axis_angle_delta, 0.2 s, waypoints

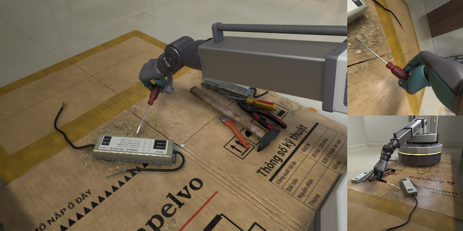R 868 -49 100, 14 -37 -92, 92 40 -2, 16, tips 15 31 121, 20 62 123, 6 61 123, -8 28 64, -17 31 56. Camera 325 434 655, 51 -53 -68, -72 -69 0

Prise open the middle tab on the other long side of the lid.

position: 0.0 1.5 2.0; rotation: -0.93 -0.30 0.19 9.0; gripper: 0.1; thumb: 0.4 4.1 -2.4; index: -0.1 -2.6 -1.0; middle: -0.2 -2.5 -1.4; ring: 0.0 0.0 -0.1; little: 0.0 0.0 0.1
